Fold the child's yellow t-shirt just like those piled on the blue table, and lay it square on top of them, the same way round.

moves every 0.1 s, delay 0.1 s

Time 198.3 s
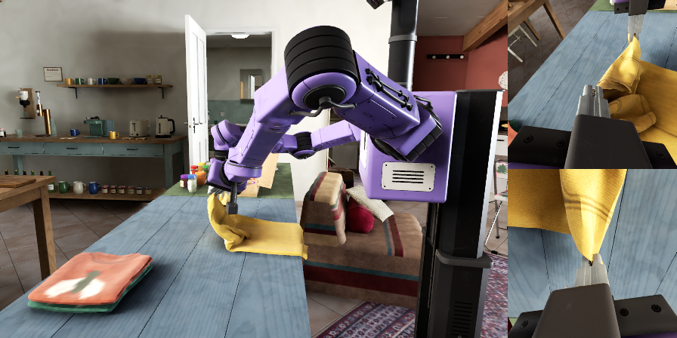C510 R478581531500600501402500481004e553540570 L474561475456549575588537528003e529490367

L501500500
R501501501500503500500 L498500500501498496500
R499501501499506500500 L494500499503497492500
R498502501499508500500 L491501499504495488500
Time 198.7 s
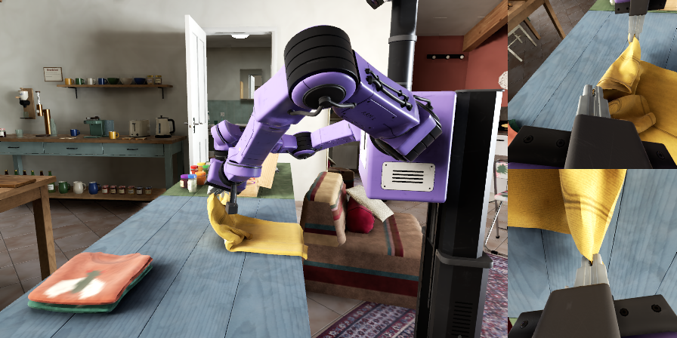C510 R478582531500600501402500482004e553540570 L474561475456550575589536529003e529490367

R497502501499509500500 L488501499505494487500
R497502502499509500500 L488502500505493486500
R497502502500510500500 L487502500506493485500
R497503502500510500500 L486502500506492485500
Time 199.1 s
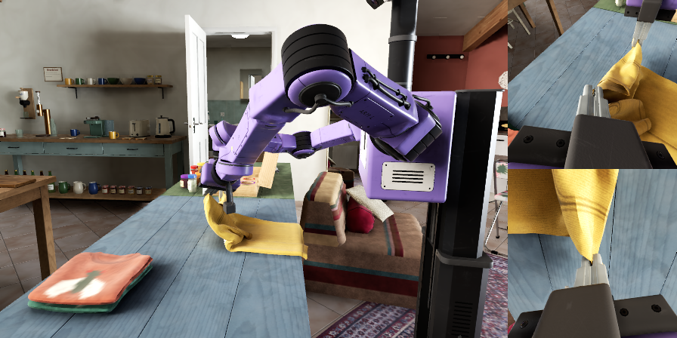C510 R476582531500600499400500491004e553539570 L470562475458552575591522536003e529489369

R497503502500511500500 L486503499506492484500
R497504502500511500500e494502489 L485504499506492484500
R497504502500511501500 L485505499506492483500
R497504502500512501500 L485506500506491483500
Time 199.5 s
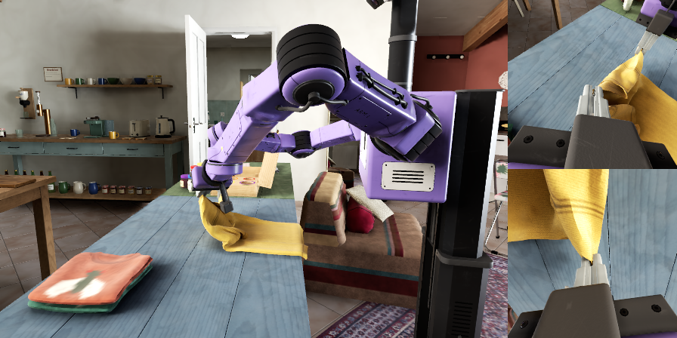C510 R475583532500600500400500503004e552538569 L465563475461554575590504544003e527489371

R497505502500512501500 L485506500505491483500
R497505502500512500500 L485506500505491483500
R497505502500512500500 L485507499505491483500
R497505502500512500500 L485508499505491483500
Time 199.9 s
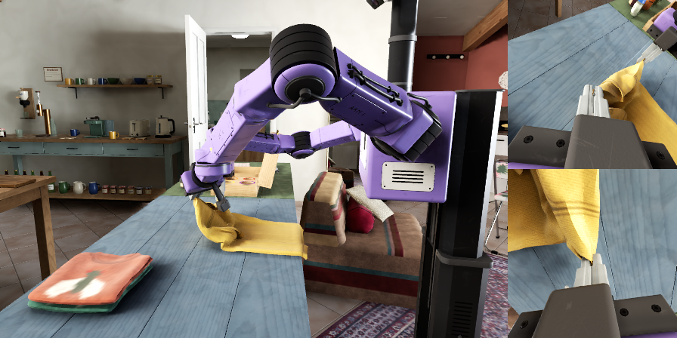C510 R473584533500600500401500515004e552539568 L460564475464556575584485552003e524488375

R497505502500512500500 L485509499504491483500
R497506502500512500500 L485511499503491483500
R497506502500512500500 L486513500503491484500
R497507502500511500500e495502488 L486515500503492484500
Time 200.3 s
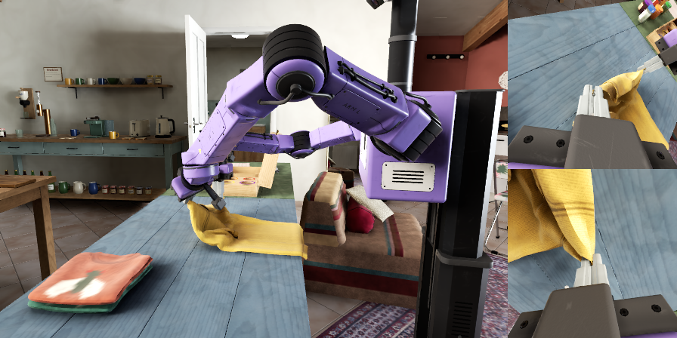C510 R472586533500600500404500527004e551538567 L455567474468559574575468558003e522487380

R498507501500511501500e494504488 L487517499503492485500
R498508501500511501500 L487518499502492485500
R498508501500511500500 L488519499501492486500
R499508502500511500500 L489520500501492486500
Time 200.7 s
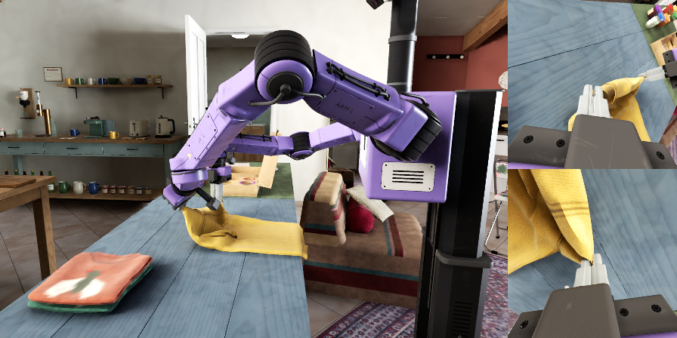C510 R470588533500600500408500539004e550539566 L450572474472562573563454563003e519488386

R499509502500510500500 L490521500501493487500
R499509502500510500500 L490520500500493487500
R499508501500509500500 L491519499500494488500
R500506501500507500500 L494514499500495491500
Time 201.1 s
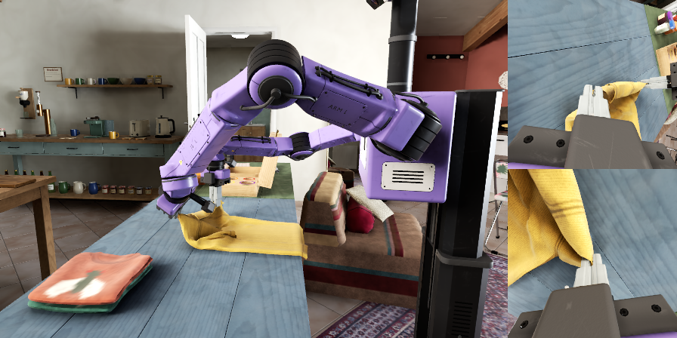C510 R469591534500600500412500548004e550540565 L447578474475565572551446567003e515490393

hold
hold
hold
hold
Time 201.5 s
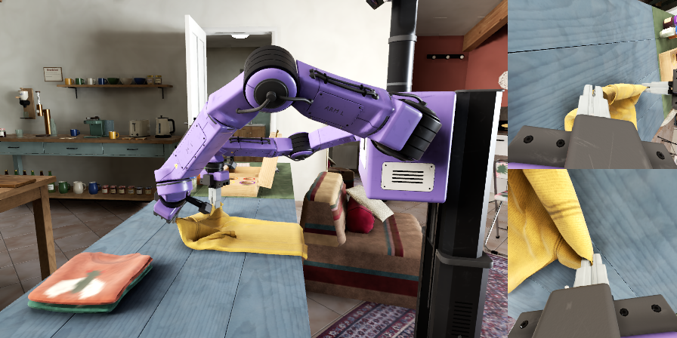C510 R469592534500600500415500552004e550540565 L445581474477566571545442568003e514491397

hold
R502500500
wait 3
R501501500500501501500 L500502500500499498500
R500502500500502502500 L499504500500498497500
R500503499500504503500 L497506500500497494500
R499504499500505503500 L496507501500496493500
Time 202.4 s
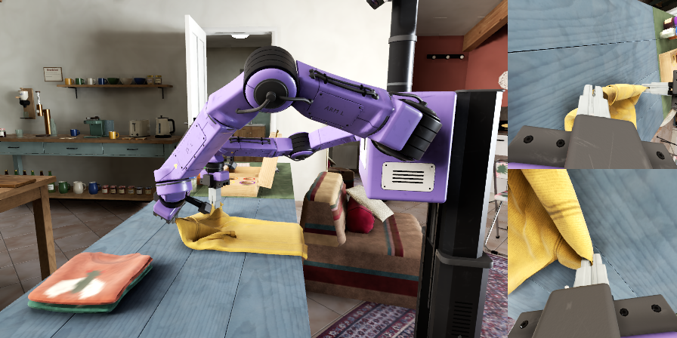C510 R469592534500600500415500553004e550540565 L445581474478567571544442568003e514491397

R499505499500506504500 L495509501501495492500
R498506499500506504500 L494511501501494491500
R497507499500506505500 L494513500501494490500
R497507499500506505500e498506492 L494513500500494490500
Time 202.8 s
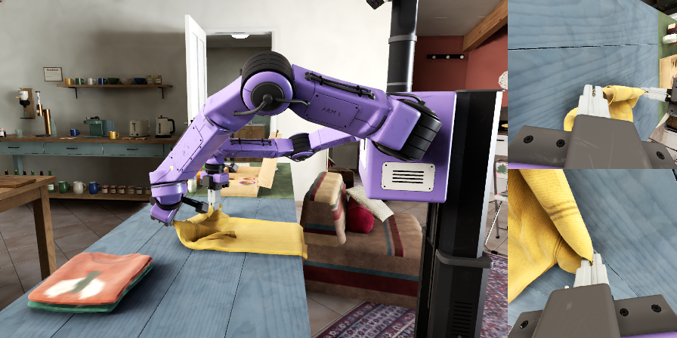C510 R468594534496600500418497557004e550540565 L443584475480568571536438570003e512493401

R497508499500506505500 L495515500499495490500
R497508499500506505500 L495515501498495492500
R498508499500505505500 L496516501497496492500
R498507499500504505500 L497514501497496493500
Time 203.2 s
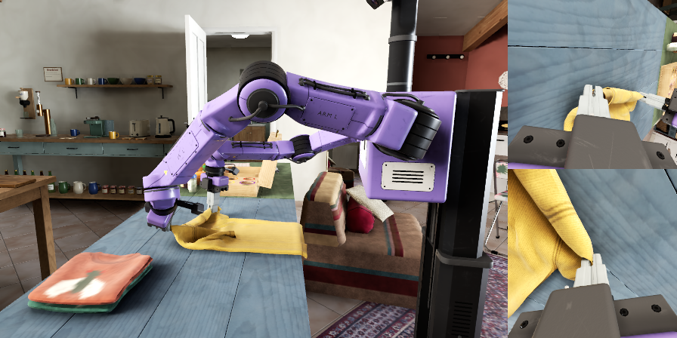C510 R466596533491600501422493562004e551542565 L440588475483570569525435572003e511497406

R498506499500504504500 L498513500498497494500
R499505499499503503500 L499511500498497495500
R500504500 L500508500
R501502500
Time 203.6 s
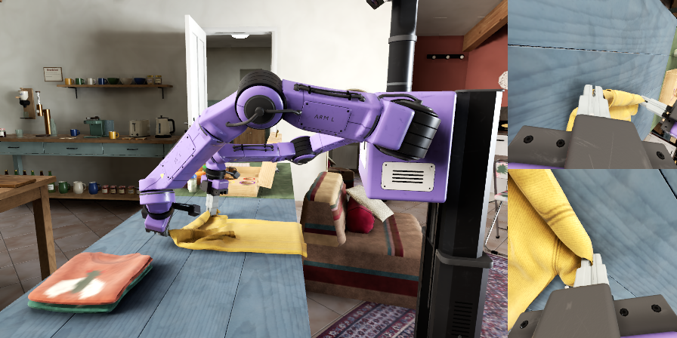C510 R465598533487599501425490566004e552543565 L439592475486573567518435574003e510500410

R501501500500501501500
hold
R502500500
hold
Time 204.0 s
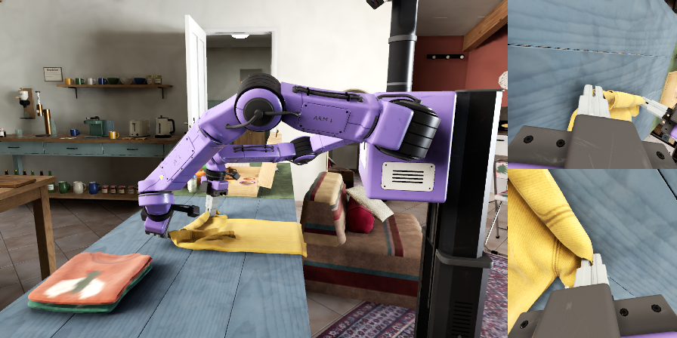C510 R465599533486599501426489566004e552544566 L439594475486573566517436575003e509501411

hold
R502500500500500500523 L502500499500500500520
hold
R502500500
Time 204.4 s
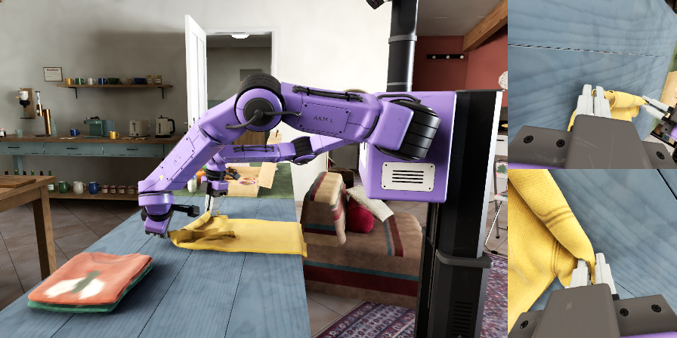C510 R465599533486599501426489567026e552544566 L439594475486574566517436575020e509501411

hold
L503500500
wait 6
L502499499
hold
hold
R498499504 L503495494
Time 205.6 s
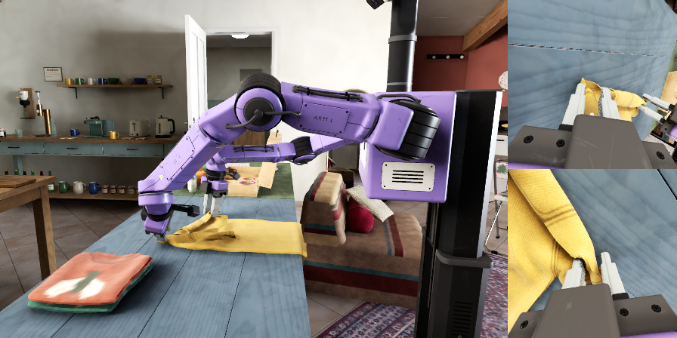C510 R465599533486599501426489567027e552544566 L439593475487574566517436575023e510501411

R494498507 L504489488
R491496510 L505484485499500500500
R490494510500499500500 L507482486498499500500
R489490510500498500500 L510482489495499499500e504483508
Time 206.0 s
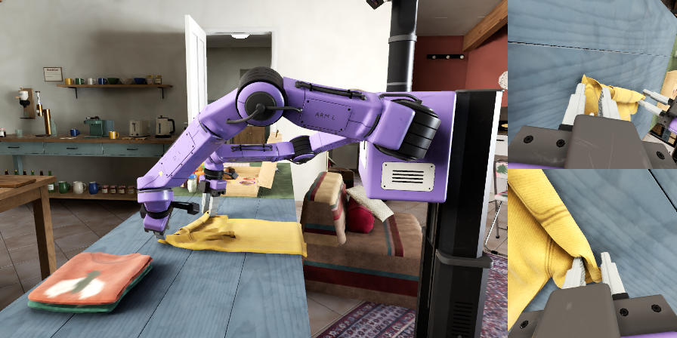C510 R463598535486599501426489567027e551543565 L439590472486574566517436575023e510498409

R489487510500497500500 L512483491492499499500
R492484508501496501500e489492486 L514483492490498499500
R496482505501496501500 L516483493489498499500
R499481502501496501500 L517483492489497499500
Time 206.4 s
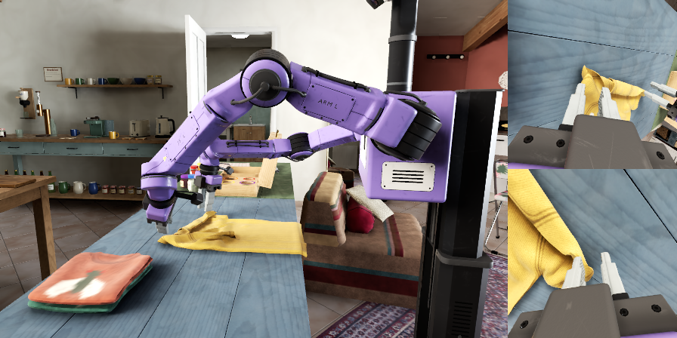C510 R459594538486599501424489564027e549540563 L442585469486579560515441580023e513490410

R501480500501496500500 L517484492488497498500
R502479499501496500500 L518484493488497498500
R502479498501495500500 L518485495488497497500
R502479498500495500500 L518486497489497497500
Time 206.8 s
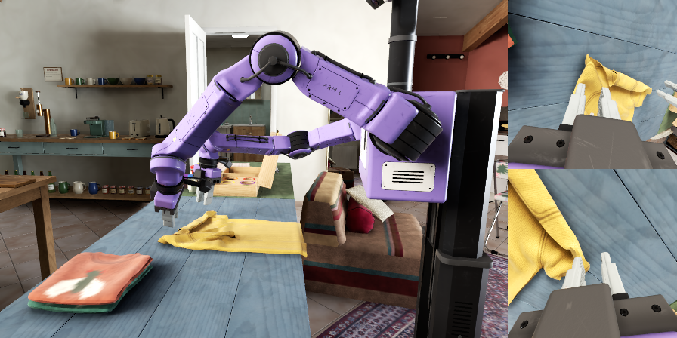C510 R458588538486599501421488561027e548538563 L447580467486585550511451587023e517480415

R502480497500495500500 L517486499489497497500
R502480496500496500500e493493490 L517487500490497497500
R502481495501496500500 L516488502490497497500
R502482494 L515490502491497497500
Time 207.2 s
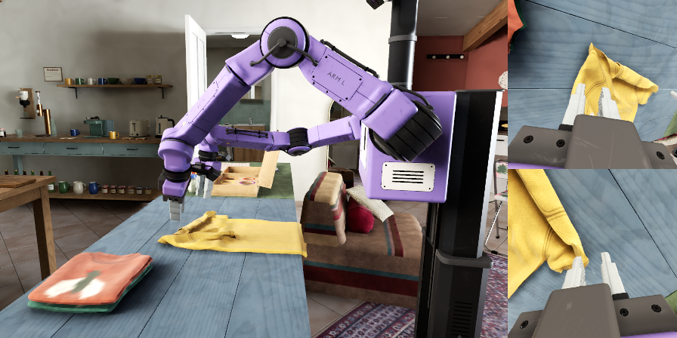C510 R458582537486599501418488557027e548535563 L452576467487591540507461592023e523472422

R502484494501497500500 L513492502493497498500
L510495501495498498500
R503494498
R503498499 L504499500
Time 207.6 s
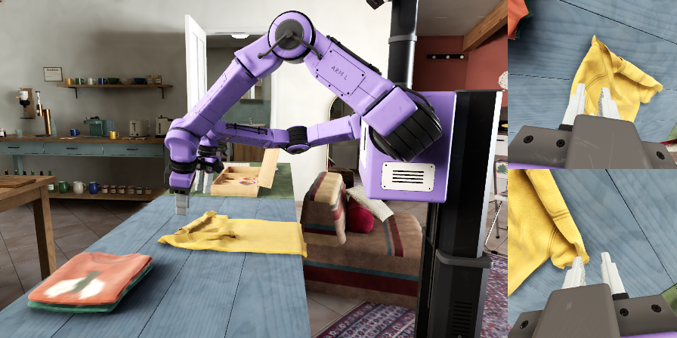C510 R458578535486599501417488554027e547534563 L455573467488594533503468595023e527469428

hold
hold
hold
B501500501
B509500507
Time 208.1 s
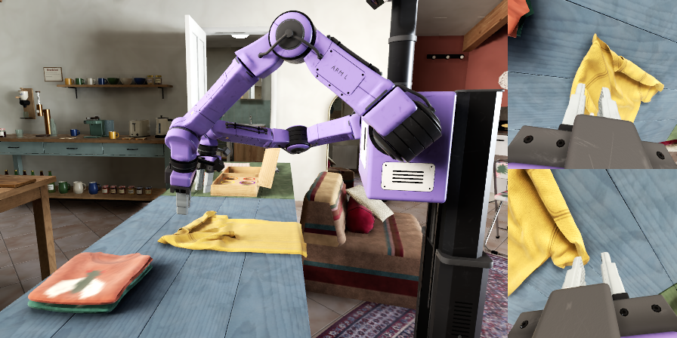C510 R458577535486599501417488554027e547533563 L455573467489594532503468595023e527468429

B524500516
B538501525
R497504499 B543501529
B538501526
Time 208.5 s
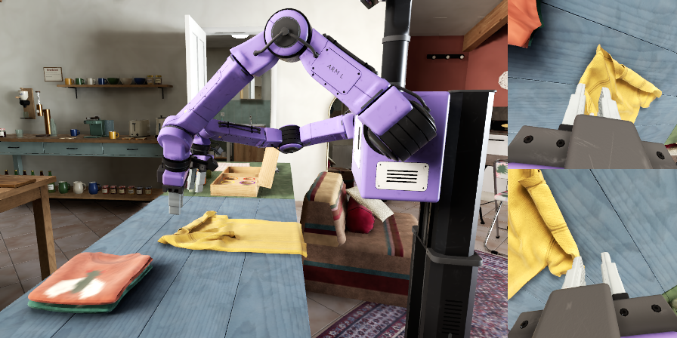C510 R448576531485599501415487551027e535533562 L449572463487594531500468595023e521468428

B524500515
R508495500
hold
hold
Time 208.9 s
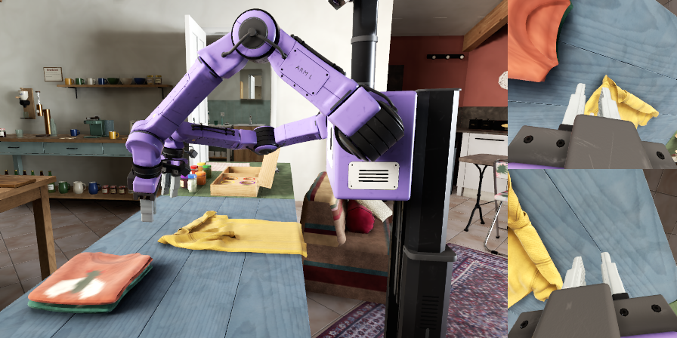C510 R431579524487599500412489546027e520533561 L435574457487594531494468595023e513468425

R508496500
hold
hold
hold
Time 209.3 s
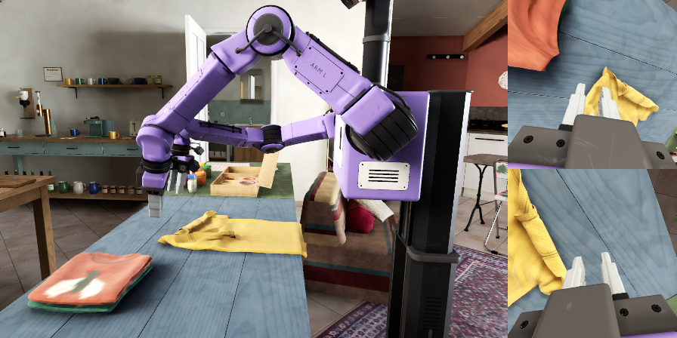C510 R436576524485599500412487546027e520533560 L439572457486594531495468595023e513468425

hold
hold
hold
hold
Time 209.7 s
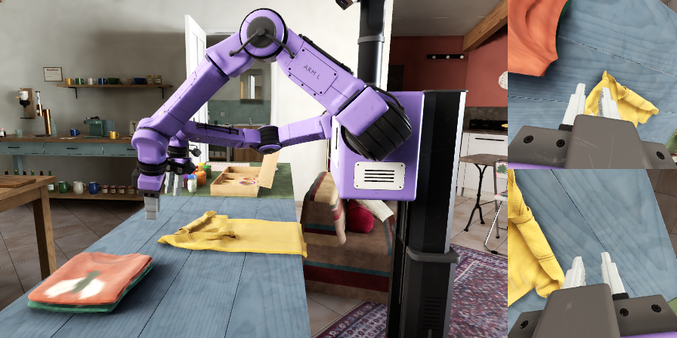C510 R435577525486599500412488546027e520533560 L438572457486594531495468595023e513468425

hold
hold
hold
L509500503499504500513
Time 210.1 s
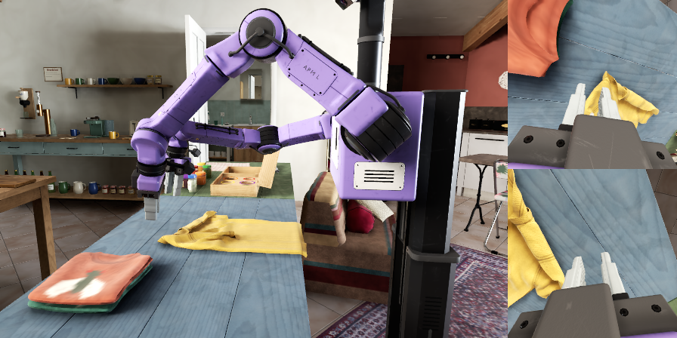C510 R434578525486599500412488546027e520533560 L437573457486594531495468595023e513468425

L514501507498507500500
L520502511496511500500
L524501514495514501500
L526501516495516501500
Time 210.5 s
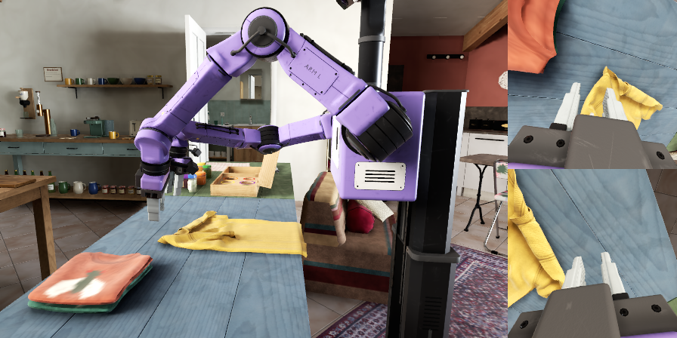C510 R434577524486599500412488546027e520533560 L440573458488595530500470595036e514468426

L528502517495517501500
L529503517494518500500
L530503518494518500500
L531504519493520500500
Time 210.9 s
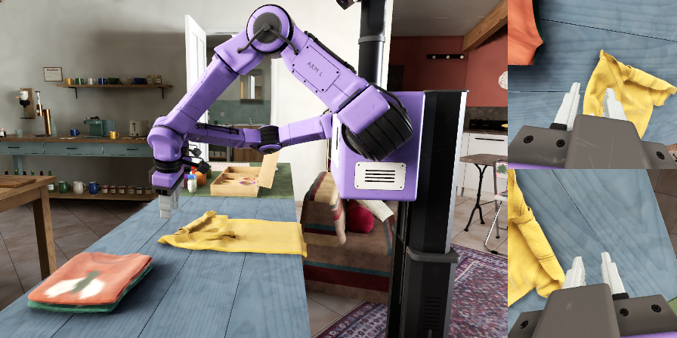C510 R434577524486599500412488546027e520533560 L448573463492596526517475595036e517466430

L532504520493520501500
L533504521493521501500
L533505520493522501500
L532506521493522500500e501505513
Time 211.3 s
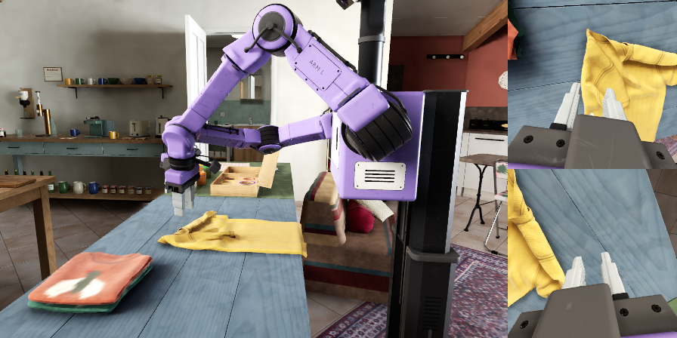C510 R434577525486599500412488546027e520533560 L457575469496598520536482591036e520464435

L532506521493523500500e498506510
L531507521493523500500e496507507
L530507521493523501500e495508506
L529508521494523501500e493509505
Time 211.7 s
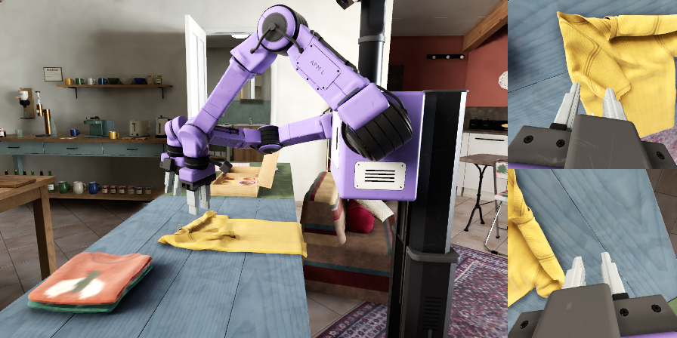C510 R434577525486599500412488546027e520533560 L466576476500599513557489581036e523463438

L528509521495524502500e491510504
L526511521496524502500e489512504
L524512520496523502500e488514504
L522513519497521501500e487515504
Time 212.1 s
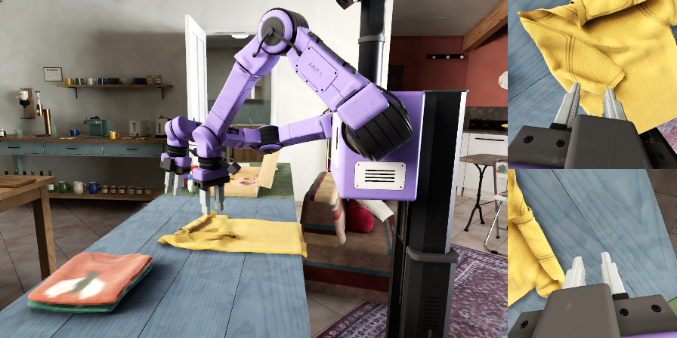C510 R434577525486599500412488546027e520533560 L474579482501600507576495565036e522464440

L521513518497520501500e488516507
L520513517497519501500e488516507
L519512516497518501500e488516506
L517512515497517501500e486517504
